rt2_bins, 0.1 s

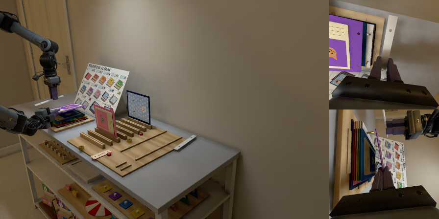R 338 -24 90, 87 50 -2, -5 12 99, 5. L 409 161 113, 0 0 -100, 0 100 0, 19. Base. Camera -171 -1318 555, 66 67 -34, 71 -71 -1

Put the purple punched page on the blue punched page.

0 128 132 128 128 128 128 254 128 128 128 128 128 128 213 128 128 128
